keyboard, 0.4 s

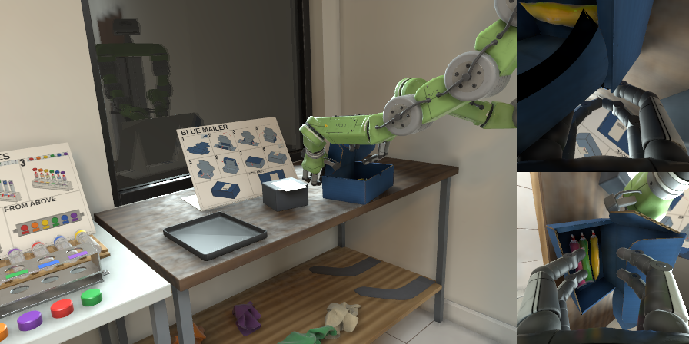R 324 266 1249, -47 77 43, -58 -64 51, 44, tips 18 -32 147, 18 28 146, -18 30 146, -18 -33 147. L 181 367 1332, 8 78 62, -60 54 -60, 0, tips 18 9 144, 18 -1 143, -18 -5 143, -18 4 143. Base. Camera 426, -2 24 97, 100 7 0

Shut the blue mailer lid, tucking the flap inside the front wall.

R> a14 f15 w12 k8 l9 z7 index 0 2 0 middle 0 2 0 L> d2 f2 s1 thumb 0 21 13 index 0 -26 23 middle 0 -27 22 ring 0 27 22
